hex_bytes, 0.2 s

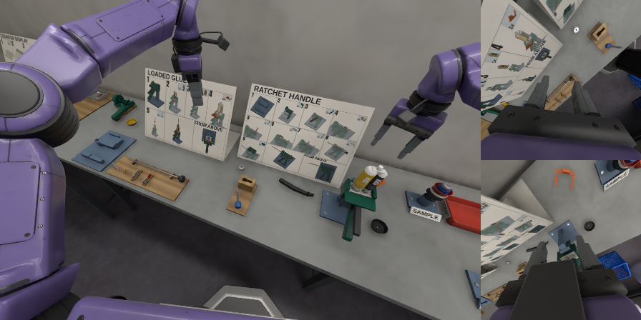R 414 367 361, 0 100 -1, 70 0 -71, 60. L -126 296 500, 0 100 -1, 13 -1 -99, 46. Base. Camera 607, 0 76 65, 100 0 0

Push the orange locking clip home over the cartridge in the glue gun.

9E68999F48057E592A68C800800800800800800839800800800
